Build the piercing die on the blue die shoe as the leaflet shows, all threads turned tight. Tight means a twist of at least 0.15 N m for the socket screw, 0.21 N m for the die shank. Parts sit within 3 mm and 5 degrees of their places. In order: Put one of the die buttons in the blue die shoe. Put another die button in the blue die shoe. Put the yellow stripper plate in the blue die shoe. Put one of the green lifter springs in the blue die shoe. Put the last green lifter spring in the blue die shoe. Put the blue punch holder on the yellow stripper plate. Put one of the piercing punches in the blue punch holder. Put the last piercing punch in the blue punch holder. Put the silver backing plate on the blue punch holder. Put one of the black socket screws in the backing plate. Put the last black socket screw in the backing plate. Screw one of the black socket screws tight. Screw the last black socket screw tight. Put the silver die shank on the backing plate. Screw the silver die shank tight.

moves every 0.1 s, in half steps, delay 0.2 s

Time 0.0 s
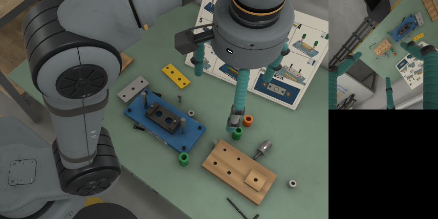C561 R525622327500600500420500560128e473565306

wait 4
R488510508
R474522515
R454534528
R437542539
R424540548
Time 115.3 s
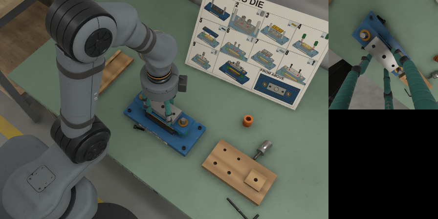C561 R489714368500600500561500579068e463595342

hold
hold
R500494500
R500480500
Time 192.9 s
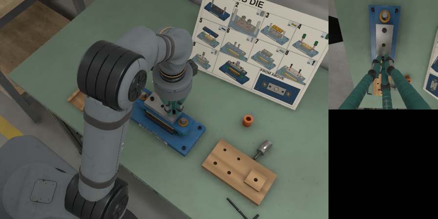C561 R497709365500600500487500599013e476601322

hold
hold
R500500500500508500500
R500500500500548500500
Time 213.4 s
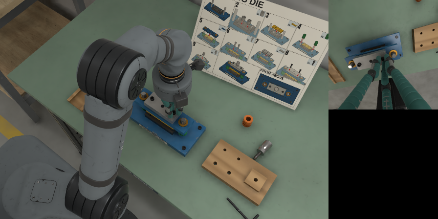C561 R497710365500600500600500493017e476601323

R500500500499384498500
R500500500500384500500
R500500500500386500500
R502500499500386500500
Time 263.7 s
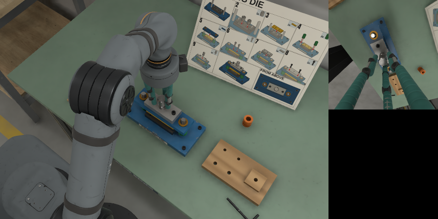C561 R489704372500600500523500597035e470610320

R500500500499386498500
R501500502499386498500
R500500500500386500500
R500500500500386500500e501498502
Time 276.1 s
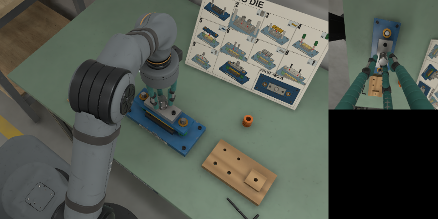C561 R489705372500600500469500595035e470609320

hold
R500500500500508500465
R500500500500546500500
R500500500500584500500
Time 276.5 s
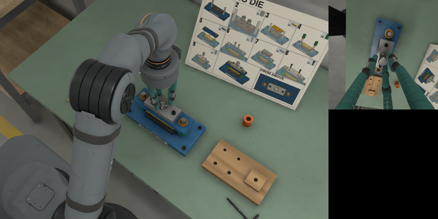C561 R489705372500600500466500594035e470609320

R500498500500600500500
R500498500500604500500
R500498500500606500500e496510493
R500498500500604500500
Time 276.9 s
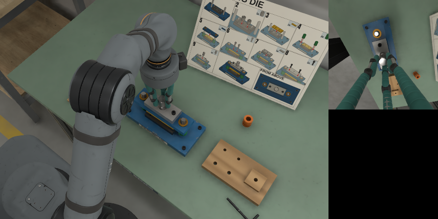C561 R489705372500600500518500598027e470609320

R500498500501604502500
R500498500501604502500
R500498500500606500500
R500500500500468500500
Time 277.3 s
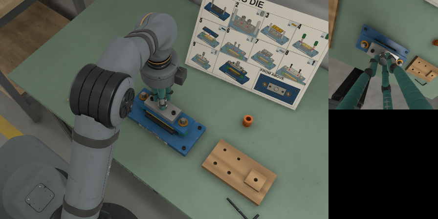C561 R489705372500600500588500548027e470611319

hold
hold
hold
hold
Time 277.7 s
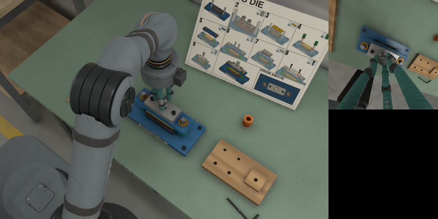C561 R489705371500600500586501551027e470611320

R500500500500542500500
R500500500500586500500e496514498
R500500500500604500500
R500500500500606500500
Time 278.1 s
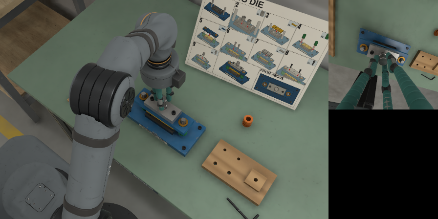C561 R489705371500600500595500532027e470611320

R500502500500606500500
R500502500500598500500e495512496
R500502500499562498500
R500502500500522500500
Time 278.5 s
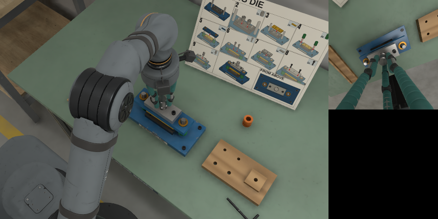C561 R489705371500600500590500456027e469613319

hold
hold
R500500500500502500540
R500500500500502500540
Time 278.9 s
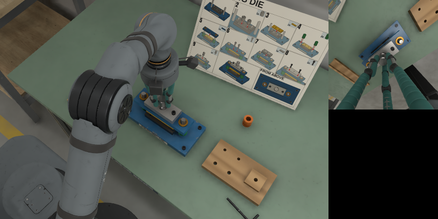C561 R489705372500600500581500442026e469614319

R500500500500502500540
R500500500501500502537
hold
hold
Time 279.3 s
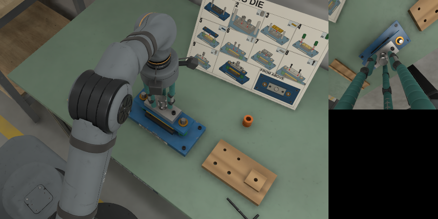C561 R489705372500600500580500441045e469614319

hold
hold
R500492500
R500478500
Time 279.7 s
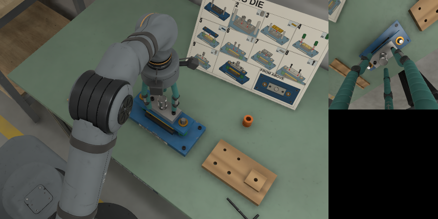C561 R489705372500600500581501441070e469614318

R499464498
R498454497
R494446494
R489438488
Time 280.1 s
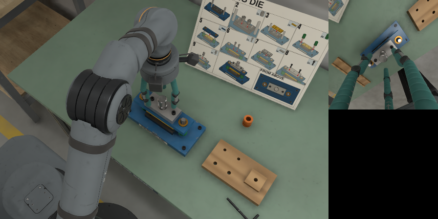C561 R489699371500600501581501441070e469612317

R484434484
R482434481
R483444482
R487460487
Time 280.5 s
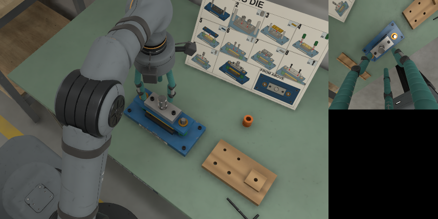C561 R486685368500600501581501441070e467606313

R492478491
R496492498
hold
hold
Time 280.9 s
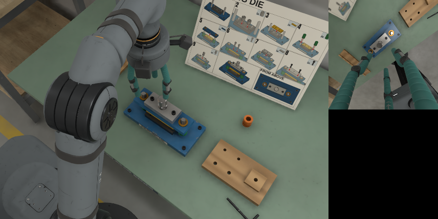C561 R484677366500600501581501441070e465602309

hold
hold
hold
hold
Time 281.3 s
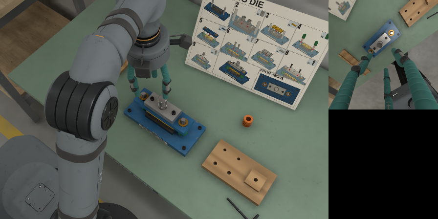C561 R484677366500600500581500441070e465602310

hold
hold
hold
hold
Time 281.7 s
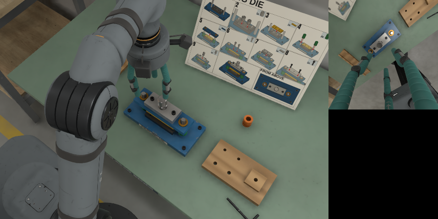C561 R484677366500600500581500441070e465603310

hold
hold
hold
hold
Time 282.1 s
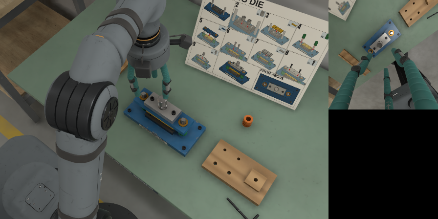C561 R484677366500600500581500441070e465603310

done
